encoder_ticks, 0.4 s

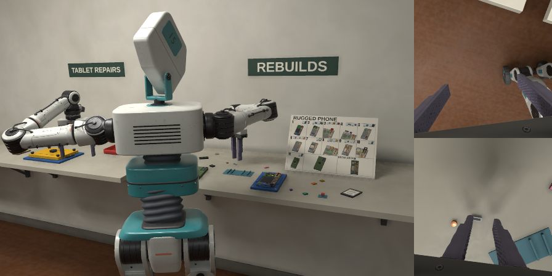R joints 94 48 -102 74 -85 83 85, 546 -345 46, -1 0 -100, -86 -52 1, 38. L joints 135 98 -108 130 103 -114 35, 270 410 179, 0 0 -100, 0 -100 0, 128. Torso joints 388. Base. Camera -1296 -157 616, 97 -2 -24, -2 -100 -4
3115,2592,892,2895,1081,2990,3015,38,3586,3165,820,3523,3223,748,2450,128,388,0,0,2048

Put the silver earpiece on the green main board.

3102,2563,894,2858,1081,2977,3031,38,3586,3165,819,3523,3223,748,2449,128,388,0,0,2048
